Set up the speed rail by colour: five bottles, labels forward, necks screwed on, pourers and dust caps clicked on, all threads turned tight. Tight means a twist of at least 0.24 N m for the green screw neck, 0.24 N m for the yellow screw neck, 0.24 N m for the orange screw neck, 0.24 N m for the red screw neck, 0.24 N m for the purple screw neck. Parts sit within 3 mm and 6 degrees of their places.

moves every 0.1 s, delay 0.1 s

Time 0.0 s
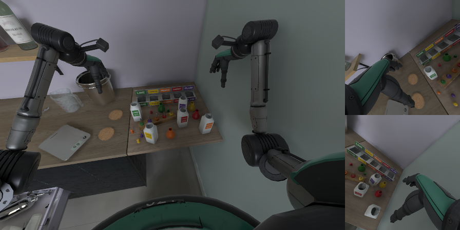C548 R543574369500600500484500599096t515488623i521606624m504606625r487607622l472604602e561587290 L420575362499600500515500401096t515512623i521394624m504394625r487393622l472396602e400574271 E491548

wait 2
Ri501500500r500489501l500498501
Ri502500500m501500500r500458494l502476507
Rm502500500r502437467l506446496
Rm502500500r503452448l507440467
Ri501500500l505464455
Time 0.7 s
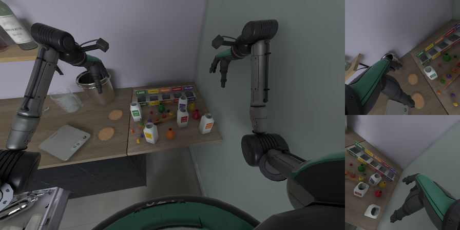C548 R543574369500600500484500599096t515488623i523606624m506606625r489542589l477547595e561587290 L420575362499600500515500401096t515512623i521394624m504394625r487393622l472396602e400574271 E491548

Rl501491467
Rl500501485
Rr500500498l500501496
R500499500r500500496l500501497e511497500
Rr500500498e527493499
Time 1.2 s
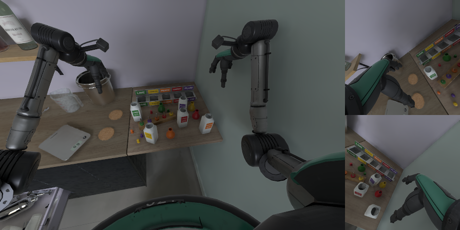C548 R543573369500600500484500599096t515488623i524605624m506606625r490540569l479539561e563587290 L420575362499600500515500401096t515512623i521394624m504394625r487393622l472396602e400574271 E491548

Rr500500498e539487498
R501500500
hold
hold
hold
hold
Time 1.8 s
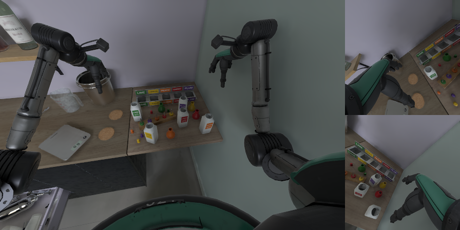C548 R543573369500600500484500599096t515488623i524605624m506606625r490540567l478539559e564586290 L420575362499600500515500401096t515512623i521394624m504394625r487393622l472396602e400574271 E491548

B500500502
B503502508
B507506520
B511511533
B515515546
B518518556
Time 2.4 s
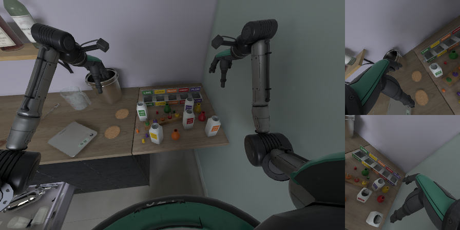C548 R543574369500600501484499599096t515488623i524605624m506606625r490540567l478539559e562586291 L420575362499600500515500401096t515512623i521394624m504394625r487393622l472396602e399574272 E491548

B521521565
B523523572
B524524578
B524525580
B525526580
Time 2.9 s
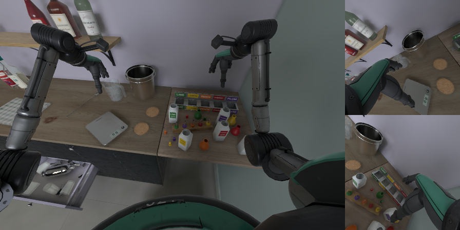C549 R543574369500600500484500599096t515488623i524605624m506606625r490540567l478539559e563586290 L420575362499600500515500401096t515512623i521394624m504394625r487393622l472396602e400574271 E491548

B525525578
B523524575
B521522569
B519519560
B516515550
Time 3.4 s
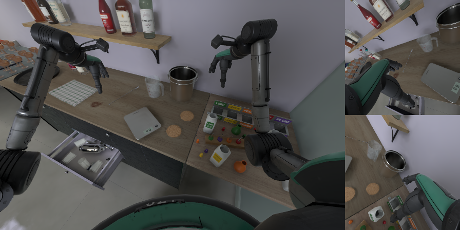C549 R543574369500600500484500599096t515488623i524605624m506606625r490540567l478539559e564586290 L420576362500600500515500401096t515512623i521394624m504394625r487393622l472396602e401574271 E491548

B513512539
B509508527
B504504513
R502500498500500501500
hold
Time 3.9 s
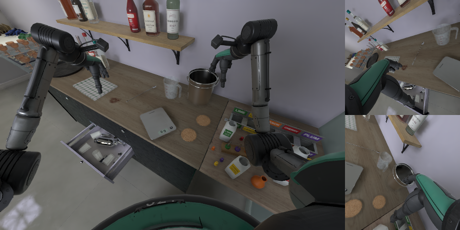C549 R543574369500600500484500599096t515488623i524605624m506606625r490540567l478539559e564586290 L420576362500600500515500401096t515512623i521394624m504394625r487393622l472396602e401574271 E491548

R502499498
hold
hold
hold
hold
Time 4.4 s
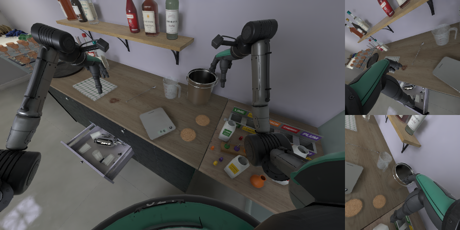C548 R543574369500600500484500599096t515488623i524605624m506606625r490540567l478539559e563586290 L420576362499600500515500401096t515512623i521394624m504394625r487393622l472396602e400574271 E491548

hold
hold
R500502500 L500502500
R500507500e502507500 L500507500e502509501
R500514500e504514501 L500514500e503517501
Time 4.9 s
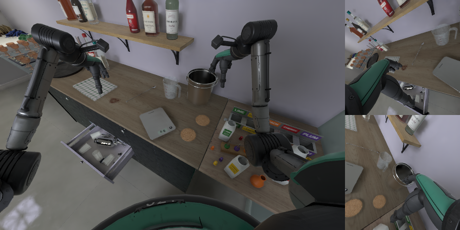C548 R543574369500600500484500599096t515488623i524605624m506606625r490540567l478539559e563587290 L420576362499600500515500401096t515512623i521394624m504394625r487393622l472396602e400575271 E491548

R500521500e504521501 L500522500e503524502
R500524500e504523500 L500525500e502526501
R500526500e503524499 L500526500e502527500
R500524500e503523500 L500523500e501525501
R500521500e502522502 L500520500500500500500e500523502
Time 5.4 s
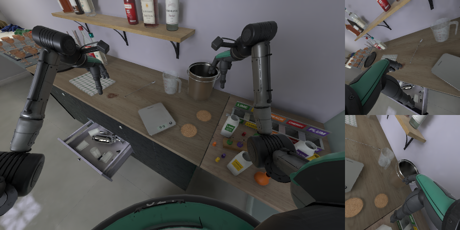C549 R543576368500600500484500599096t515488623i524605624m506606625r490540567l478539559e566587288 L420578360499600500515500401096t515512623i521394624m504394625r487393622l472396602e402577270 E491548

R500520500500500500500e502522503 L500520500e500523503
R500521500e502522503 L500521500e501524503
R500521500e502522503 L500521500e501524503
R500521500e502522503 L500521500e500524503
R500521500e502522503 L500521500e500524503
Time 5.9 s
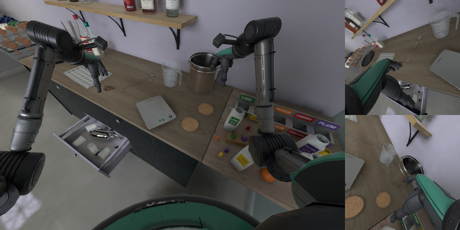C551 R543575366500600500484500599096t515488623i524605624m506606625r490540567l478539559e567587287 L421577358499600499515500401096t515512623i521394624m504394625r487393622l472396602e402577268 E491548

R500520500e502522504 L500520500e500524503
R500521500e502523503 L500520500e500524503
R503501502 L503505502e500500499
L503512503
R500502501500500500500
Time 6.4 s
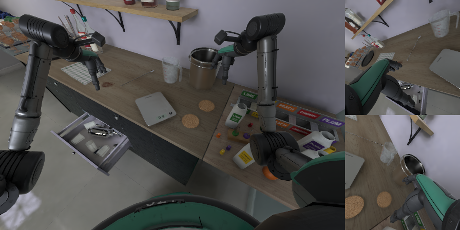C551 R544574365500600500484500599096t515488623i524605624m506606625r490540567l478539559e568586287 L421577357499600500515500401096t515512623i521394624m504394625r487393622l472396602e402577268 E491548

hold
hold
R502501501 E493495
E471479
E440457
